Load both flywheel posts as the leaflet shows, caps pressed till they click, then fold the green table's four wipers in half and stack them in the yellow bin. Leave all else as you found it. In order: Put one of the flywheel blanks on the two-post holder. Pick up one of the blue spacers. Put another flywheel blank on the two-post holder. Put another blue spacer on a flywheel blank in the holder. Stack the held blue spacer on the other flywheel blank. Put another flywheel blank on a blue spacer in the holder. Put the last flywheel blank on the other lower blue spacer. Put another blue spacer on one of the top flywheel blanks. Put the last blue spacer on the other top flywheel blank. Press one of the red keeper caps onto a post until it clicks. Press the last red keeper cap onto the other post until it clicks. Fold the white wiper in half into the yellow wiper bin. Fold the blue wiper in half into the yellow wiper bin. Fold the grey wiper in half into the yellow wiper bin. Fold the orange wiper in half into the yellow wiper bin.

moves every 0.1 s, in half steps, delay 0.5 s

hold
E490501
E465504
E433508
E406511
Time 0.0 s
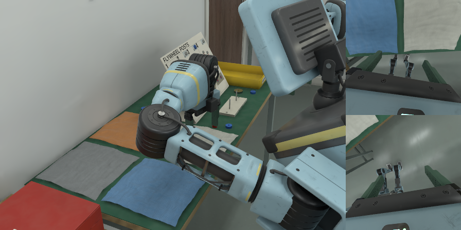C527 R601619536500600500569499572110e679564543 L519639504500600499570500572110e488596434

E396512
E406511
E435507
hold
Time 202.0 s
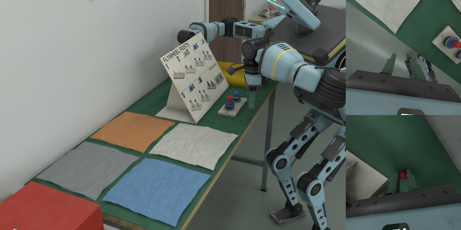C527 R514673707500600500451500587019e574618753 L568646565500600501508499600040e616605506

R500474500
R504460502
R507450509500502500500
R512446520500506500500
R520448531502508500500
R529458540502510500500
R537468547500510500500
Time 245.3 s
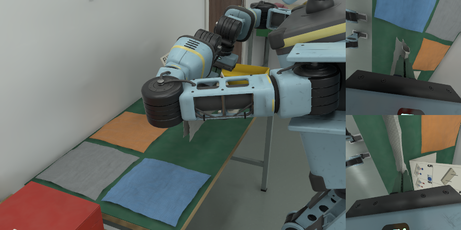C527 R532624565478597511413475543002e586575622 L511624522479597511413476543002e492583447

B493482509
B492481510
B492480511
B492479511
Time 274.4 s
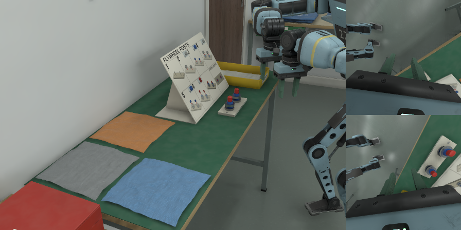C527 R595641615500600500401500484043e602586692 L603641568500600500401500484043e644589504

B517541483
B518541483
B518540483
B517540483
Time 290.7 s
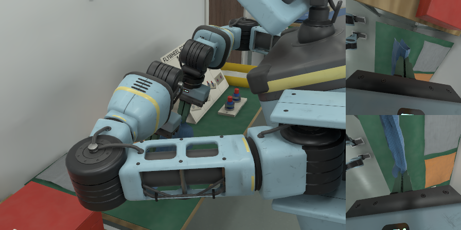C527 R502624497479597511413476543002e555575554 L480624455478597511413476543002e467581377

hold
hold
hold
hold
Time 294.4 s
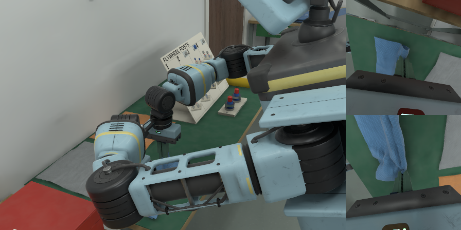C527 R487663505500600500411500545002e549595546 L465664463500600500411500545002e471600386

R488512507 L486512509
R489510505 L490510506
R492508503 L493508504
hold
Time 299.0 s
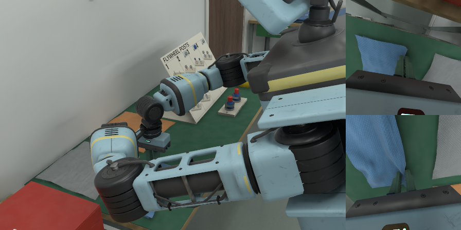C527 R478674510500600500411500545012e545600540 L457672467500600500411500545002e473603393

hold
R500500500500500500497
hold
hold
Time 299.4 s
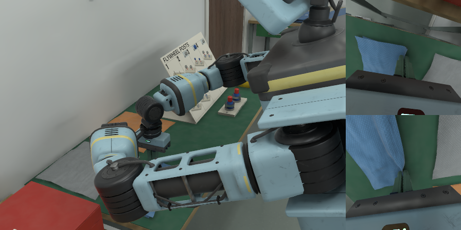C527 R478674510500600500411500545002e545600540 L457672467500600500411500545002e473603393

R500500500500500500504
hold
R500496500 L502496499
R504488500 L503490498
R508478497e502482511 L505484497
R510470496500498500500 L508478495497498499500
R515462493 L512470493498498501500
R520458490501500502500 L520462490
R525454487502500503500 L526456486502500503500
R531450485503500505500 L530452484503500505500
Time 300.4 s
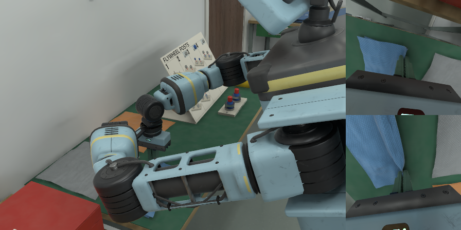C527 R478672509500600500410500545002e545600540 L458670467500600500411500545002e473603392

R534448483503500505500 L533448484503500505500
R534448483503500505500 L534446483501500506500
R534448483503500505500 L534446483501500506500
R534448483501500506500e513470518 L533448481502500503500
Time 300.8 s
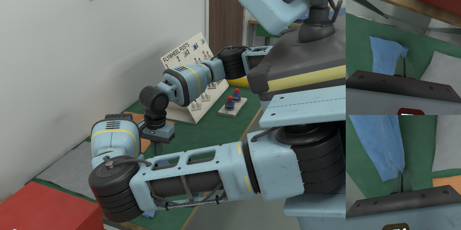C527 R482663507498600501410498544002e547595544 L461663465499600500410499544002e471600390

R534448483503500505500 L535450480502500503500
R534450483503500505500 L534446483503500505500
R529448486503500505500 L529446486503500508500
R521444489504500510500 L521444489504500510500
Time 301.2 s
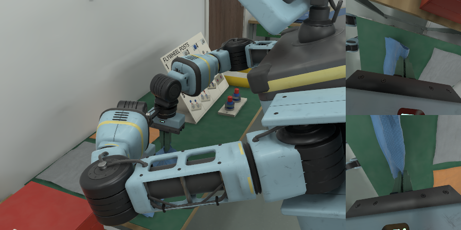C527 R489652503494600503410493544002e551590549 L468651461494600503410493544002e469595383

R518444491505500511500 L518444491505500511500
R516444492506500513500 L515444493506500513500e494464494
R515452493506500510500 L513452494505502511500
R511464495505502508500 L508464495503502508500
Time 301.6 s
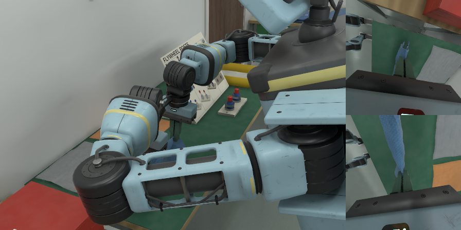C527 R497640500489599505411488544002e553584552 L476640457490599505411488544002e468591379

R503478498 L503478498502500503500
R500492500
hold
L500500500501500502500
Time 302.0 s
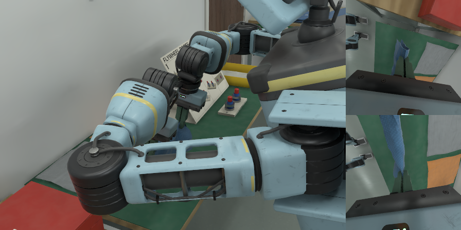C527 R501628498480598509412478543002e555579554 L480627455480598509412478543002e467584378

hold
hold
hold
hold
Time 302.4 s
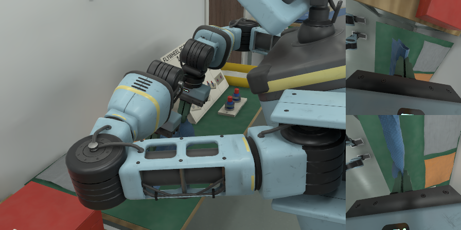C527 R502624497478597511413475543002e555576554 L481624455478597510413476543002e467581377

hold
hold
hold
hold
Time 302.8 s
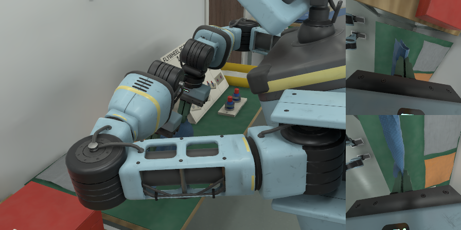C527 R502624497478597511413475543002e555576554 L481624455478597511413475543002e467581377

hold
hold
hold
hold
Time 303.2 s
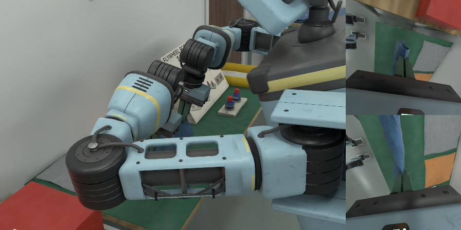C527 R502624497478597511413475543002e555576554 L481624455478597511413475543002e467581377

hold
hold
hold
hold
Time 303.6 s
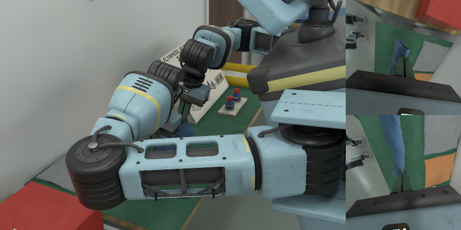C527 R502624497478597511413476543002e555576554 L481624455478597511413475543002e467581377

hold
hold
hold
B499499501
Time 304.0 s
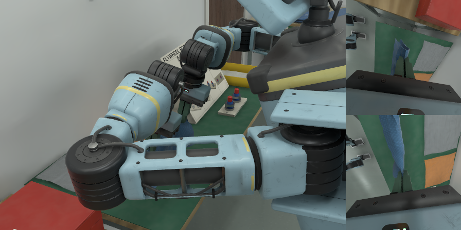C527 R502624497478597511413476543002e555576554 L481624455478597511413475543002e467581377

B499497501
B499496501
B498496502
B497495503
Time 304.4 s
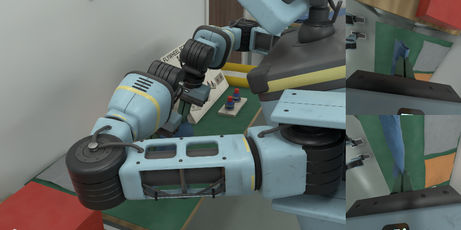C527 R502624497478597511413476543002e555576554 L481624455478597511413475543002e467581377

B497493503
B497492503
B497491504
B496490504
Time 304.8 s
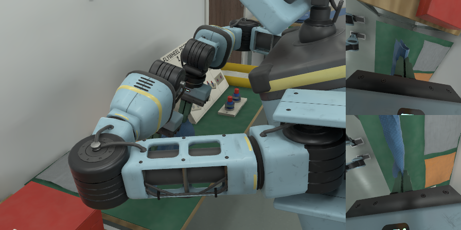C527 R502624498478597511413476543002e556576555 L482624455478597511413475543002e468581377

B495489505
B495488505
B494487505
B494486506
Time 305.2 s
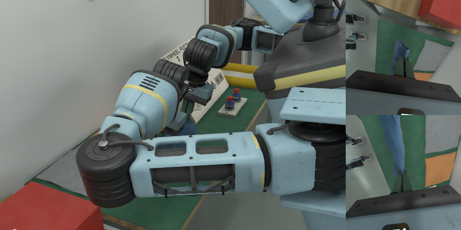C527 R504624499478597511413475542002e557576557 L484624457478597511413475542002e470581378

B494485507
B494484507
B493483507
B492482508
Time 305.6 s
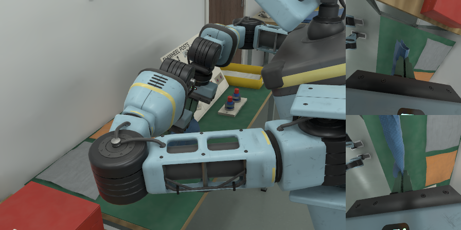C527 R507624501478597510412475541002e559576560 L488624458477597510412475541002e475581380

B492481508
B492480508
B491479509
B491478510
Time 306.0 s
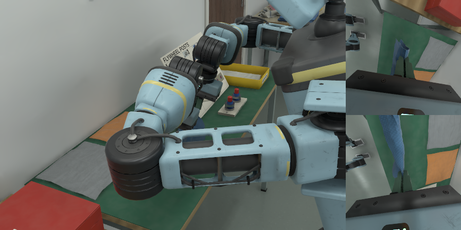C527 R511624504478597510411476539002e562576564 L492624461477597510411475539002e481581383

B491477510
B490476510
B489475510
B489475511
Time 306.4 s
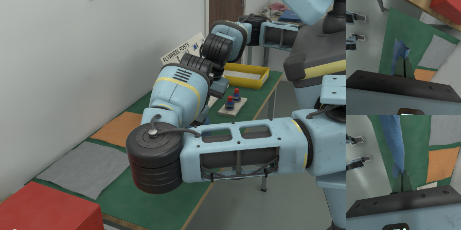C527 R516624509477597509410475537002e565576569 L499624465477597509410475537002e489581386

B489474511
B489473512
B489472512
B489471512
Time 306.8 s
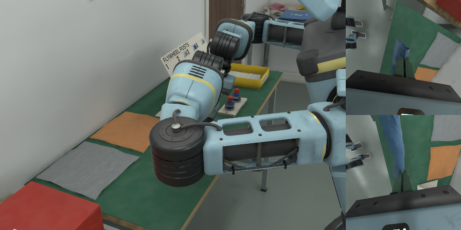C527 R522624514477597508409476534002e569576576 L506624470477597508409475534002e499581390

B488470512
B487470513
B487469514
B487468514
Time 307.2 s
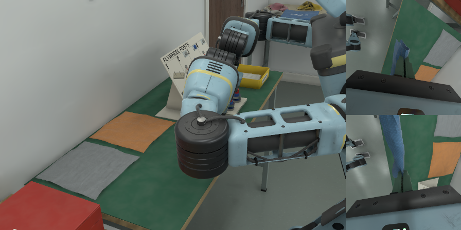C527 R529624520477597508408475531002e573576583 L514624475476597508408475531002e510581395

B487468514
B487467514
B486467514
B486466514
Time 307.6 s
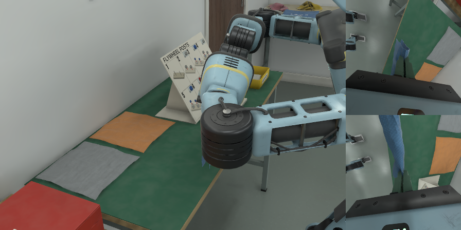C527 R535624526476597507407476528002e578576592 L522624481476597507407475528002e521581402

B486465515
B485464515
B485464515
B485464516
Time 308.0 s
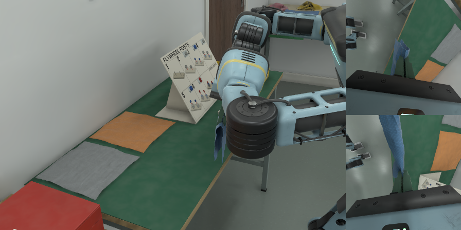C527 R543624535476597506406475523002e582576602 L532624489476597506406475523002e534581409

B485463516
B485462516
B485462516
B484462516
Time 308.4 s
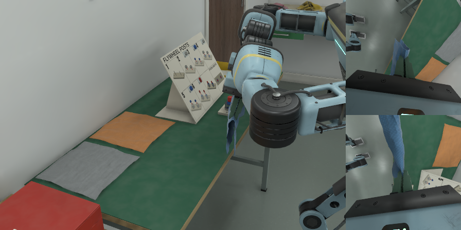C527 R551624544476597505405476519002e587576612 L542624498476597505405475519002e548581418

B484461516
B484461517
B484461517
B484461517
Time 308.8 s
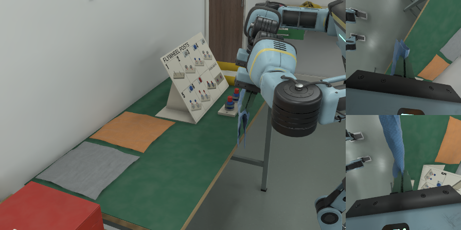C527 R559624554476597503404475514002e591576624 L552624507475597503404475514002e561581428

B484460517
B484459517
B483459517
B483460517
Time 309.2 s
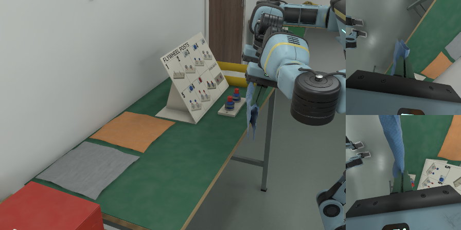C527 R566624565476597502403475509002e594576636 L562624518475597502404475509002e575581439

B484459518
B484459518
B483459518
B483459517
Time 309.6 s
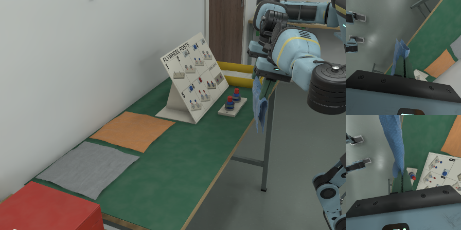C527 R573624576475597501403475504002e598576649 L571624529475597501403475504002e589581451

B483459517
B483459518
B483459518
B484459517
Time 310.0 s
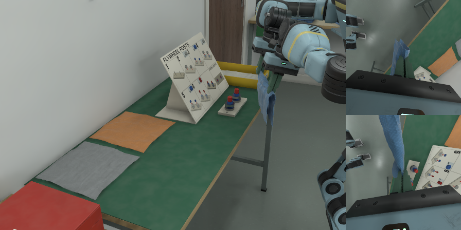C527 R579624588475597500403475499002e600576662 L580624541475597499403475499002e602581464

B484459517
B483459518
B483459518
B483459517
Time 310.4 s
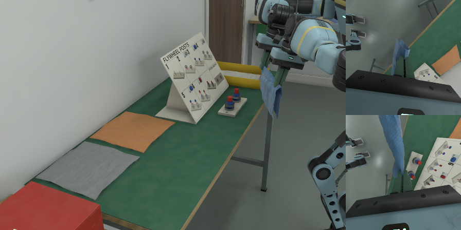C527 R585624601475597498403475493002e602576676 L589624554475597498403475493002e615581478

B484459517
B484460517
B484460517
B484460517
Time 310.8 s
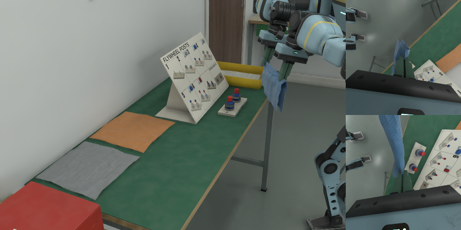C527 R590624614476597497404475488002e603576689 L596624567475597497404475488002e626581492

B484461517
B484461517
B484461517
B484461516
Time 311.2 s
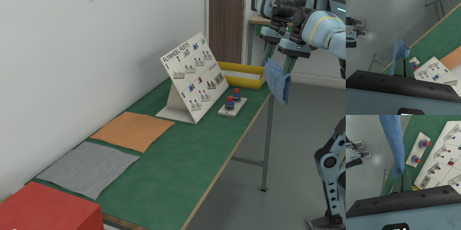C527 R595624627476597496405475483002e603576703 L603624580476597495405475483002e637581508

B484462516
B485463516
B485463516
B485463516
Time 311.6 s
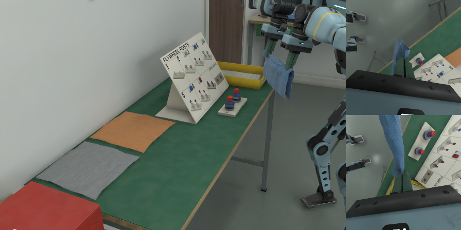C527 R598624638476597494405475479002e603576716 L608624592476597494406475479002e647581523

B485464515
B485464515
B486465515
B486466515
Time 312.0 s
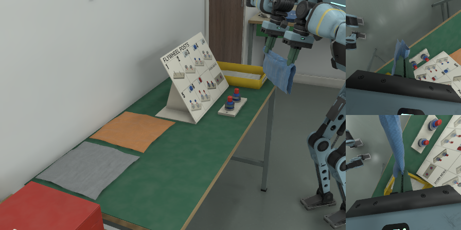C527 R601624652476597493407475473002e602576729 L614624606476597493407475473002e656581538

B486466514
B486466514
B487467514
B487468514
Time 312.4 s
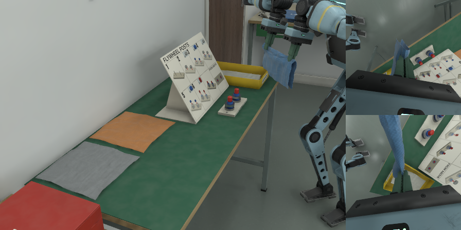C527 R604624664477597492408475469002e600576741 L619624619477597492408475469002e663581553

B487469513
B488470513
B488471513
B488471512
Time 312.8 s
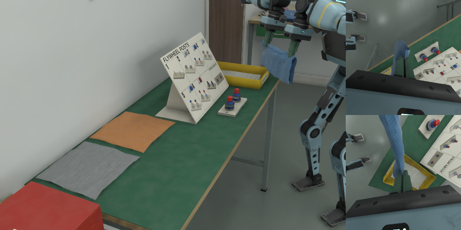C527 R605624675477597491410475465002e598576752 L622624631477597491410475465002e670581567

B488472512
B489473512
B489473511
B489474511
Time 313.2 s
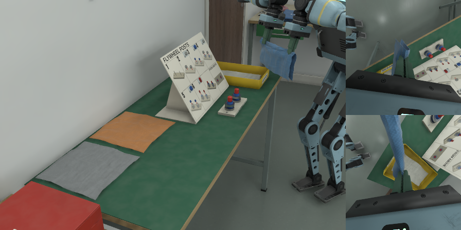C527 R606624685478597490411475461002e596576762 L625623642477597490411475461002e675581580

B490475511
B490476510
B491477510
B491478509
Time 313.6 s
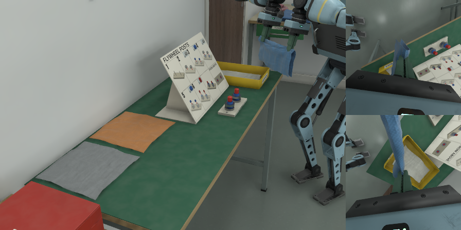C527 R606624695478597489413475458002e594576771 L627623652478597489413475458002e679581592

B491479509
B491480509
B492481508
B493482508
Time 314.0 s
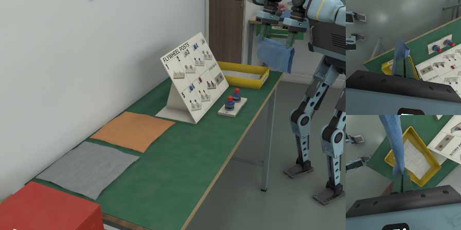C527 R606624703478597488414475455002e591576779 L628624661478597488414475455002e683581603

B493483508
B493484507
B493484506
B494485506
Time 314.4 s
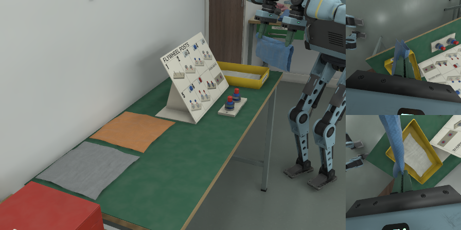C527 R606624710479597488415475453002e589576786 L629624669478597488416475453002e686581612

B495487506
B495488505
B495489505
B496490504
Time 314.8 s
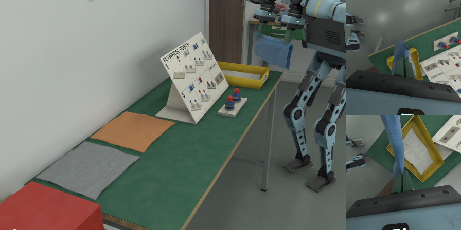C527 R606624716479597487416475451002e587576791 L630624675479597487417475451002e688581620

B496491504
B496492504
B497493503
B498494502
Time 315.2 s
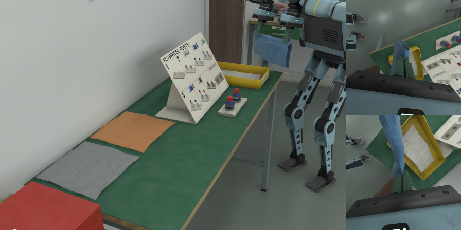C527 R606624720479597487417475449002e585576795 L630624680479597487417475449002e689581626

B498495502
B498496502
hold
B500498500
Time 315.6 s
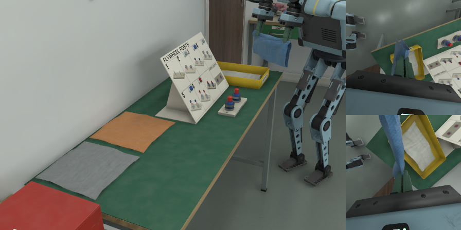C527 R606624723479597487418475448002e584576798 L631624683479597486418475448002e690581630

hold
hold
hold
hold
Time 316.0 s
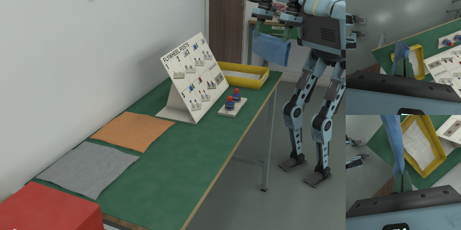C527 R605624725479597487418475448002e584576800 L631624685479597486418475448002e690581633

hold
hold
hold
hold
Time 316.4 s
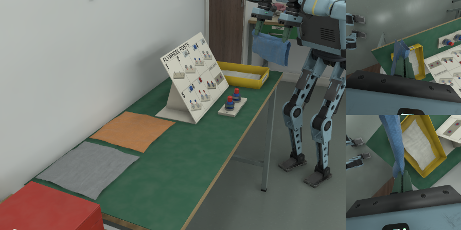C527 R605624725479597487418475448002e583576800 L630624685479597486418475448002e690581633

hold
hold
hold
R487500500500496500500 L493500505500496500500
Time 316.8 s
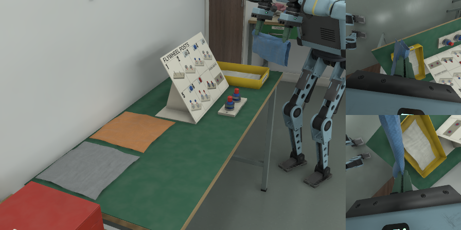C527 R605624725479597487418475448002e583576800 L631624685479597486418475448002e690581633

R472500502500492500500 L484500510500492500500
R456502502500486500500 L474502516500486500500
R446502504500482500500 L468502519500482500500
R442502504500482500500 L464502522500482500500
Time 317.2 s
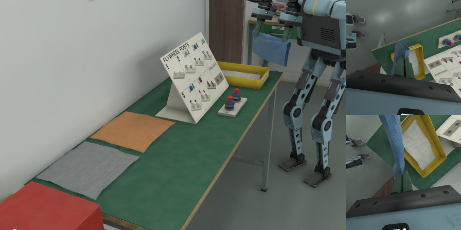C527 R605624725479597487418475448002e583576800 L631624685479597486418475448002e690581633

R443502502500482500500 L466502523500482500500
R441502501500482500500 L466502523500482500500
R442500500500480500500 L464502522500482500500
R444500501500480500500 L463502524499482502500e466484532
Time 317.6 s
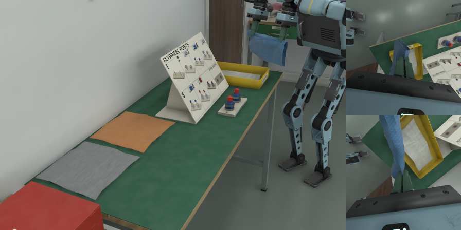C527 R598624725480597485423475442002e583576803 L626624688480597485423475442002e686581636

R444500501500482500500 L463502524501482503500e468472533
R444502501500482500500 L463500524502482501500e468480536
R446502500500482500500 L463502524500482500500
R451506500500484500500 L466508523500484500500
